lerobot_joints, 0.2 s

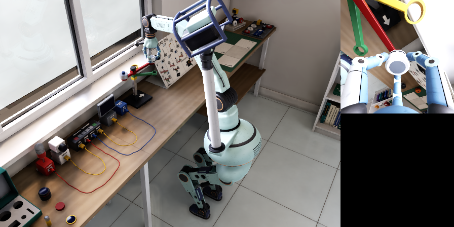R joints 10 18 69 2 81 55, 523 -85 251, 1 1 -100, 42 -91 0, 45, tips 0 -30 146, 26 15 146, -26 16 146. Torso joints 145. Base. Camera -617 1392 1309, 43 -64 -63, -83 -56 0
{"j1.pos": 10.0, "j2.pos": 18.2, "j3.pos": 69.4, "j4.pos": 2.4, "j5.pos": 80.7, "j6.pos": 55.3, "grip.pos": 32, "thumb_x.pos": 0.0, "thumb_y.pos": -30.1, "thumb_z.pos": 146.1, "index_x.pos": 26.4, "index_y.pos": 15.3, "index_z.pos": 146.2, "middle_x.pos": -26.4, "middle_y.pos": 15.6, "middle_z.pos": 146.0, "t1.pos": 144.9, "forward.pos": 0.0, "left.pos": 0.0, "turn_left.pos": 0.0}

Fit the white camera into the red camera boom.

{"j1.pos": 10.0, "j2.pos": 18.2, "j3.pos": 69.7, "j4.pos": 2.4, "j5.pos": 80.4, "j6.pos": 55.3, "grip.pos": 28, "thumb_x.pos": 0.0, "thumb_y.pos": -31.2, "thumb_z.pos": 146.1, "index_x.pos": 27.4, "index_y.pos": 16.3, "index_z.pos": 146.3, "middle_x.pos": -27.5, "middle_y.pos": 16.7, "middle_z.pos": 146.1, "t1.pos": 144.9, "forward.pos": 0.0, "left.pos": 0.1, "turn_left.pos": 0.0}
